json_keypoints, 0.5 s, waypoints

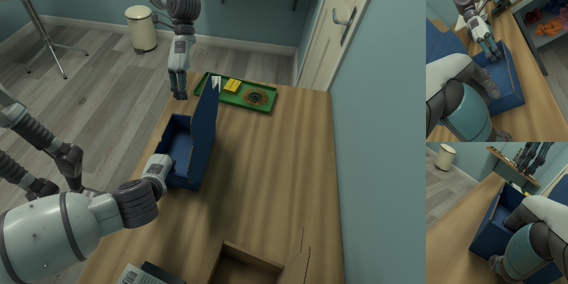R 680 -104 826, 0 23 -97, -1 97 23, 4, tips 21 47 151, 30 72 154, 6 72 153. L 652 200 940, 4 0 -100, -19 98 -1, 62, tips 21 -17 153, 30 -99 155, 6 -99 154. Base. Camera 915 -472 1529, -14 61 -78, 97 23 0
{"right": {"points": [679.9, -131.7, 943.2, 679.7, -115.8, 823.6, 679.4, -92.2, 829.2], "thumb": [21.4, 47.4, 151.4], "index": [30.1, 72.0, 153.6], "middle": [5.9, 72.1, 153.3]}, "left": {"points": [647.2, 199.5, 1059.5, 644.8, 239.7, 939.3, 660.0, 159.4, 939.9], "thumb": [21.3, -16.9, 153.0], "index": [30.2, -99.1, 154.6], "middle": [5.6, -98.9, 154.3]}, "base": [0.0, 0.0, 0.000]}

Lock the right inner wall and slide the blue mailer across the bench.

{"right": {"points": [672.9, -132.8, 943.0, 673.4, -114.9, 823.9, 673.1, -95.5, 828.5], "thumb": [21.7, 58.0, 147.9], "index": [29.6, 62.5, 150.0], "middle": [6.0, 65.7, 150.6]}, "left": {"points": [639.3, 199.3, 1064.0, 637.8, 239.4, 943.8, 653.0, 159.5, 944.5], "thumb": [21.5, -17.2, 153.5], "index": [29.8, -98.7, 154.5], "middle": [5.6, -98.6, 154.1]}, "base": [-1.3, 0.0, 0.001]}
